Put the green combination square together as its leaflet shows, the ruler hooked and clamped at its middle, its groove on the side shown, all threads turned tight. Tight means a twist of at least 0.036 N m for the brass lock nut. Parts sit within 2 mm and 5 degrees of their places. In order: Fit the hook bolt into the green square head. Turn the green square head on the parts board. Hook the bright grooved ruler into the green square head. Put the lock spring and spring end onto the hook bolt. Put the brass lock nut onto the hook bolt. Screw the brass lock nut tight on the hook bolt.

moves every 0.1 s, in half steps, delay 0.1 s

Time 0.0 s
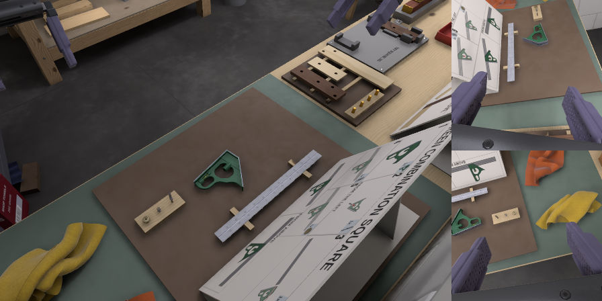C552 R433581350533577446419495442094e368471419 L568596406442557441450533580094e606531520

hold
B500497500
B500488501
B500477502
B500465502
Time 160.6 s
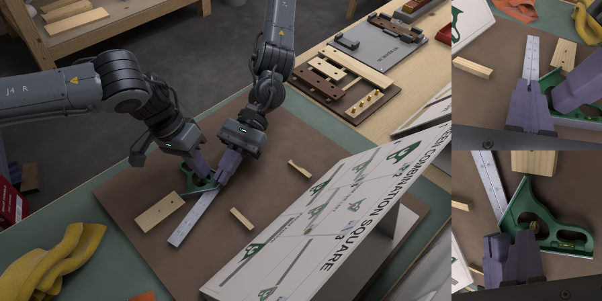C552 R492649352544589486426544551000e394580329 L499647345451540422416501554002e539578464

R488504486
R497494493
R507490507 L495522503
R509498516
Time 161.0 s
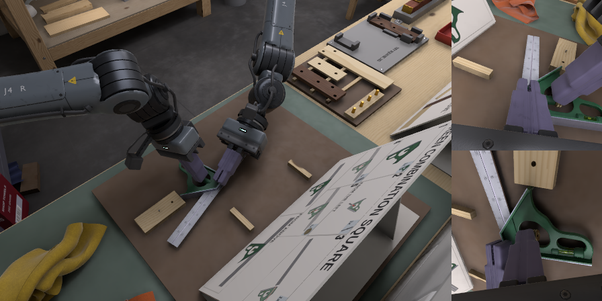C552 R491648350540590485425542552000e396579329 L499647345451540422416501554002e539578464

R504516513
R497528508
R487526506 L495522505
R477532502 L497522506
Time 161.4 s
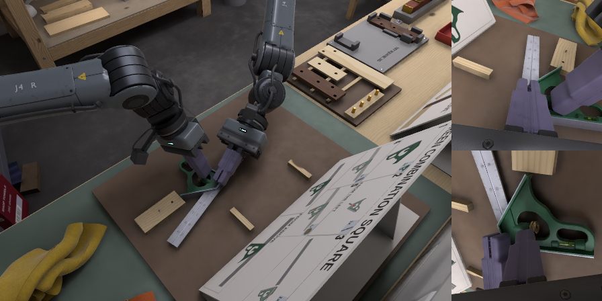C552 R492649352541590484426543551000e397580330 L499647345451540422416500554002e539578464

R472534497 L497522508
R469534490 L498522510
R471534495 L500522510
R471532491e489498496
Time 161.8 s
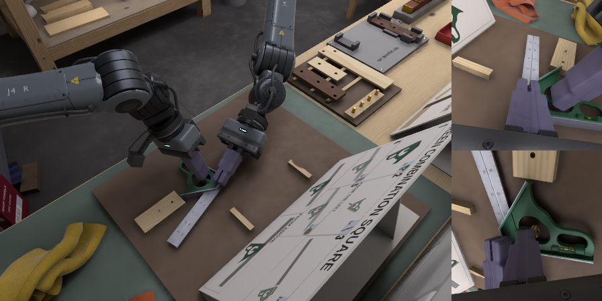C552 R491649351543589484427545551000e393580329 L499647345451540423416500554002e539578464

R477526490 L499522508
R486516489 L497522506
R492504490
R495494495 L495522505
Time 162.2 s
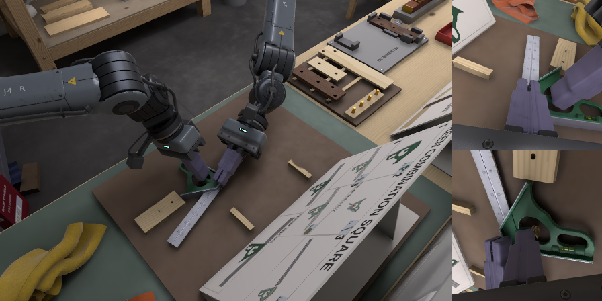C552 R491649351542590485426543551000e395579329 L499647345451540422416501554002e539578464

R505490507
R511496516
R503516515
R495530507
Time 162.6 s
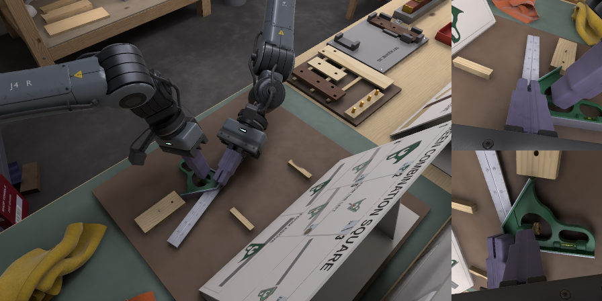C552 R492648352540590484425542551000e398579330 L499647345451540422416501553002e539578464

R489526502 L495522505
R484532499 L497522506
R479534494 L497522508
R474534487 L498522510
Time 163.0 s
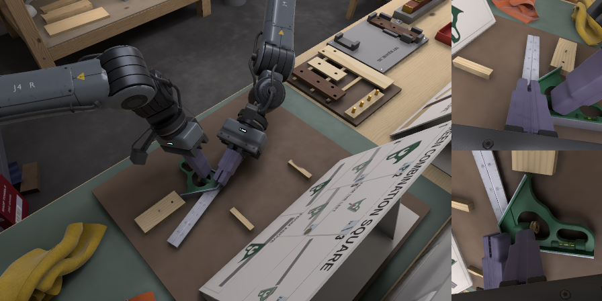C552 R492649352542589484426544551000e396579329 L499647345451540423416500554002e539578464

R473536483
R471534480 L500522512
R479526482 L498522510
R494512499 L497522506
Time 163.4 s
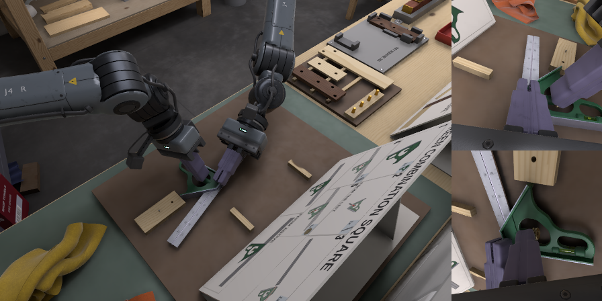C552 R490649349542589484426544551000e393579328 L499647345451540422416501554002e539578464

R493496495 L495522505
R490482488 L495522503
R494480489
hold
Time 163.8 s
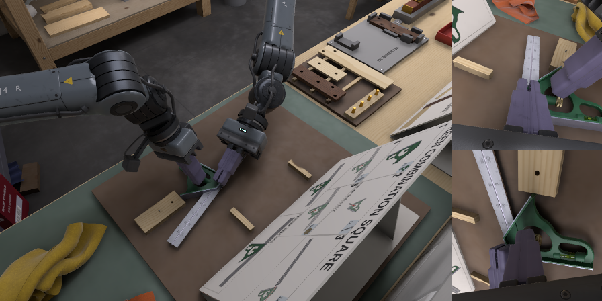C552 R489646347540590484425542551000e393577328 L499647345451540422416501554002e539578464

hold
hold
R510504520
R521510539 L495520505
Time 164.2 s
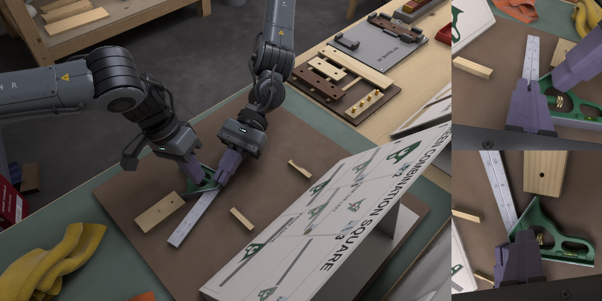C552 R489646347540590484425542551000e395577328 L499647345451540422416501554002e539578464

R512526533
R497536514
R487532502
R482536499 L497520508
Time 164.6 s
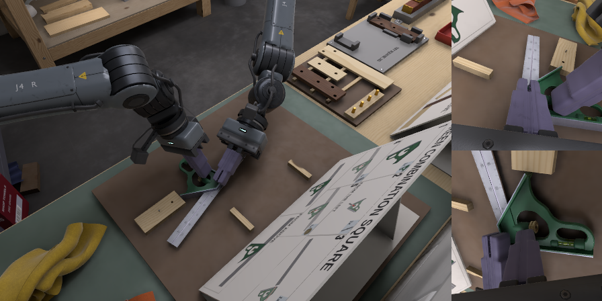C552 R492649353541590484426543551000e397580330 L499647345451540422415501553002e539578464

R477538492
R472540485 L498520510
R469540480501502506500
R468540476 L500520512
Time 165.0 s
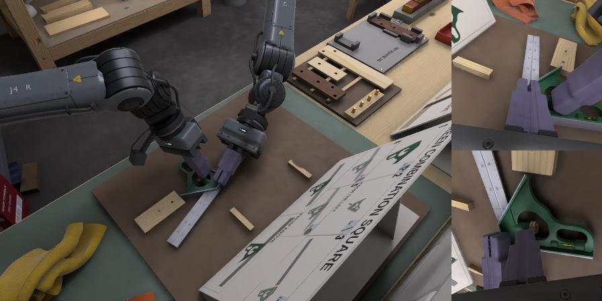C552 R492649352543589485426545551000e394580329 L499647345451540423416501554002e539578464

R472530475 L498520510
R480520476e505492497 L497520508
R485506481 L497520506
R492496486
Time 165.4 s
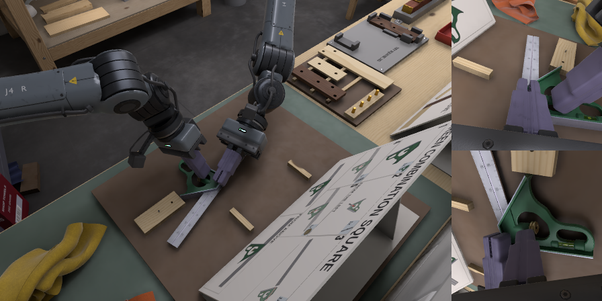C552 R492648352543589486426543551000e394579329 L499647345451540422415501553002e539578464

R502492500
R511498516
R505518515
R494532509
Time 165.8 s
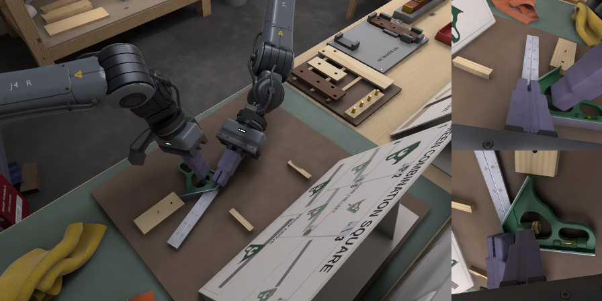C552 R492648352540590484425542552000e398578329 L498647345451540422415501553002e539578464

R485532505
R477538506 L499520508
R472540499 L500520510
R467540492 L502520513
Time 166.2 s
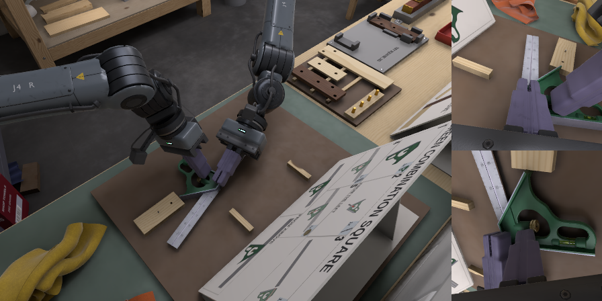C552 R492649352543589483427545551000e396579329 L498647345451540423416500554002e539578464

R464542487
R462540483 L503520515
R471532480 L502520513
R481522482 L500520510
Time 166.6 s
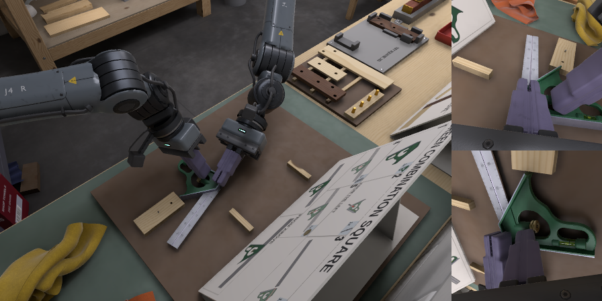C552 R491648351544588485427545551000e393579328 L498647345451540422416501554002e539578464

R496504497 L499520508
R503492505
R508490512
R511498516
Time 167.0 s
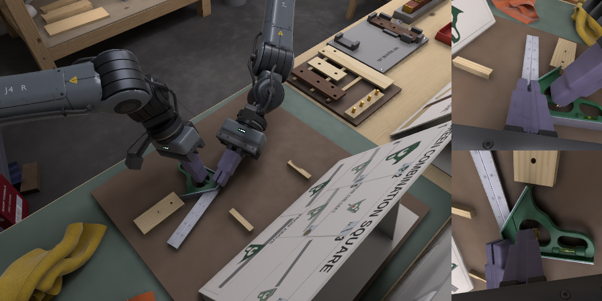C552 R490648350540590484425542552000e395579329 L498647345451540422415501553002e539578464

R505518515
R496532509
R489532506 L499520508
R481536503
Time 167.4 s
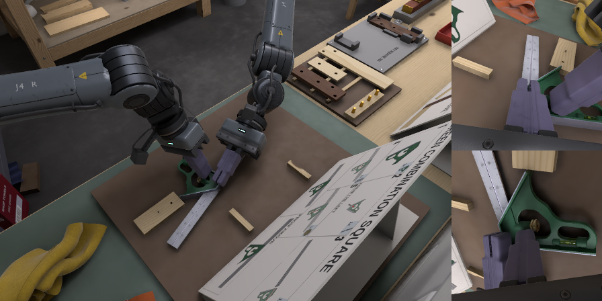C552 R492649352541590483426543551000e397579330 L498647345451540422415501553002e539578464

R476538496 L500520510
R472540489 L502520513
R468540484
R471538482 L503520515
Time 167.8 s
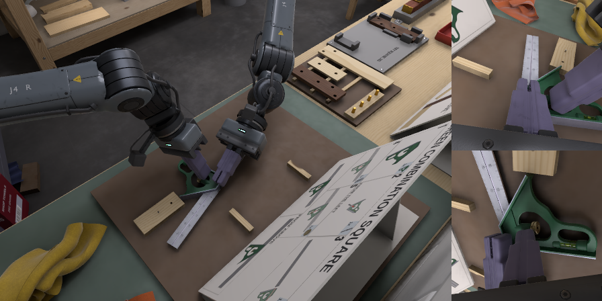C552 R492649351543589484427545551000e394580329 L498647345451540422415501553002e539578464

R475530481 L502520513
R481520482 L500520510
R486506485 L501520508
R491494492e516486499 L499520508
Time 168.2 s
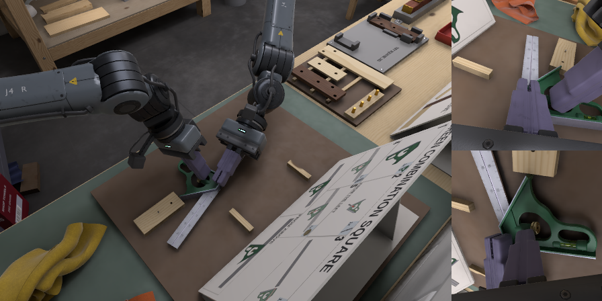C552 R492649351542590486426543552000e395579329 L498647345451540422415501553002e539578463

R503490507e520488502
R513498519e520496504
R505518515
R496530509
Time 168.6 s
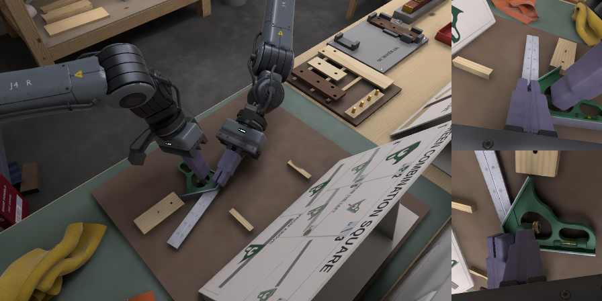C552 R492648352540590484425542552000e398578329 L498647345451540422415501553002e539578464

R484532507 L499520508
R477536506
R470540498 L500520510
R465540491 L502520513
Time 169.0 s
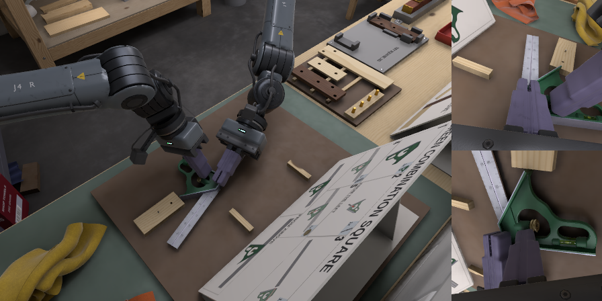C552 R492649352543589483427545551000e396579329 L498647345451540423416500554002e539578464

R462540485
R469538492 L503520515
R481528494 L502520511
R489518494 L501520508
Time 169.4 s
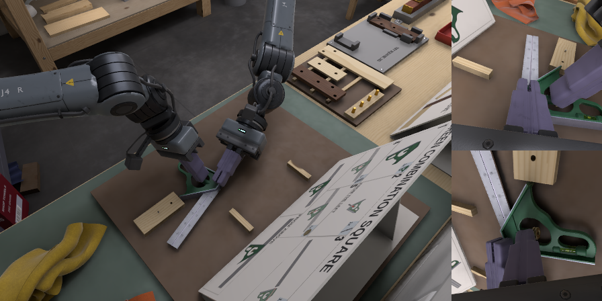C552 R490649350544589484427545551000e393579328 L498647345451540422416500554002e539578464

R499504504 L499520508
R504492509
R509490516
R511498518
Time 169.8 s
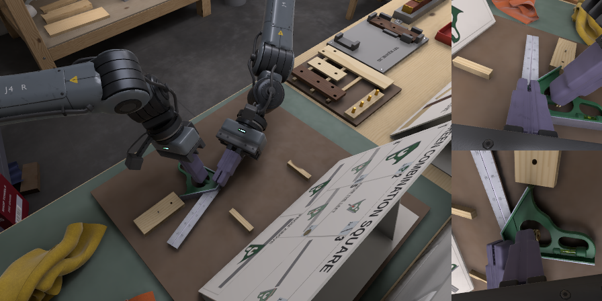C552 R490648350540590484426542552000e396578329 L498647345451540422415501553002e539578464

R505518515
R496532509
R489532504
R481538503
